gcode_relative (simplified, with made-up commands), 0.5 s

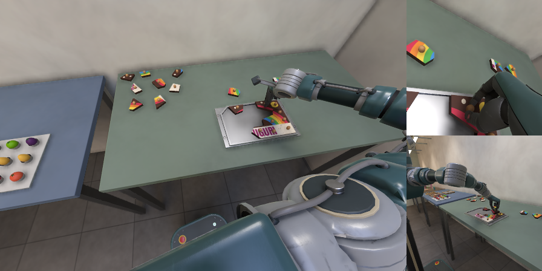R 469 -480 49, 2 1 -100, 78 -63 1, 2, tips 16 35 124, 16 60 126, 7 45 64, -10 42 57, -21 41 52. Base. Head -22 58. Camera 116 -32 571, 49 -19 -85, -38 -93 0

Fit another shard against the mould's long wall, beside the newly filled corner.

G91 G1 X0.8 Y-0.4 Z-6.6 A-1.3 B-1.9 C-0.5 S0.0
